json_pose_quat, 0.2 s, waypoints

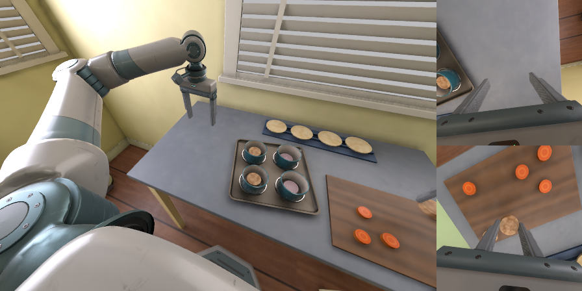R 535 -441 88, 0 0 -100, 47 88 0, 48. L 544 327 128, 0 0 -100, 0 100 0, 103. Base. Camera 125 35 502, 61 31 -73, 45 -89 0
{"right": {"position": [0.535, -0.441, 0.088], "rotation": [0.001, 0.242, 0.970, 0.000], "gripper": 0.048}, "left": {"position": [0.544, 0.327, 0.128], "rotation": [0.002, 0.000, 1.000, -0.001], "gripper": 0.103}, "base": [0.000, 0.000, 0.000]}

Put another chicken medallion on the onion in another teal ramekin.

{"right": {"position": [0.543, -0.386, 0.109], "rotation": [0.000, 0.242, 0.970, 0.000], "gripper": 0.047}, "left": {"position": [0.544, 0.328, 0.127], "rotation": [0.002, 0.000, 1.000, -0.002]}}
